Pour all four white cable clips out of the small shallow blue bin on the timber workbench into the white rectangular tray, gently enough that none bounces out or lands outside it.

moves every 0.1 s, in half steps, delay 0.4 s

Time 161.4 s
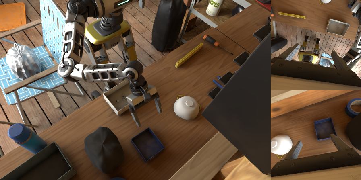C558 R524676329536580451419500441108e441661373 L522608420500600500423500436110e544580484

hold
hold
hold
hold
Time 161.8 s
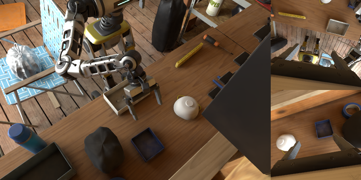C558 R522668332536580451419500441110e440657372 L522608420500600500423500436110e545580484

hold
hold
hold
hold
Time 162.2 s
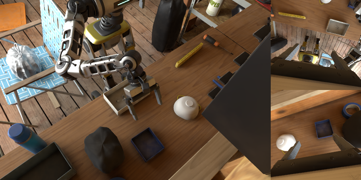C558 R522668332536580451419500441110e440657372 L522608420500600500423500436110e545580484

hold
hold
hold
hold
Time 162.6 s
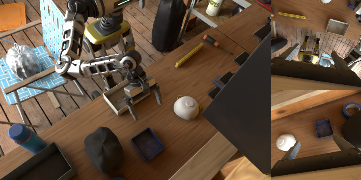C558 R522668332536580451419500441110e440657372 L522608420500600500423500436110e545580484

done
